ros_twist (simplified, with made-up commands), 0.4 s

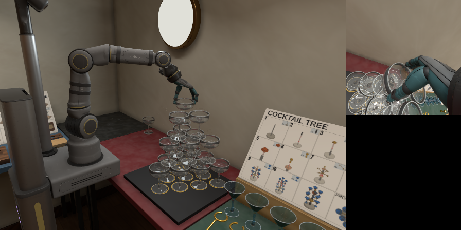R 459 -197 1179, 0 0 -100, 87 -49 0, 77, tips 13 -8 104, 17 82 106, 4 82 106. Base. Camera -242 -945 1447, 61 73 -31, 77 -64 2

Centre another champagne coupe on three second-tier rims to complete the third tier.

twist: {linear: {x: -0.009, y: -0.011, z: -0.018}, angular: {x: 0.00, y: 0.00, z: 0.00}}
gripper: {position: 0.062}
thumb: {thumb_x: 0.000, thumb_y: -0.003, thumb_z: 0.000}
index: {index_x: 0.000, index_y: 0.000, index_z: 0.000}
middle: {middle_x: 0.000, middle_y: 0.000, middle_z: 0.000}
cmd_vel: {linear: {x: 0.000, y: 0.000}, angular: {z: 0.000}}
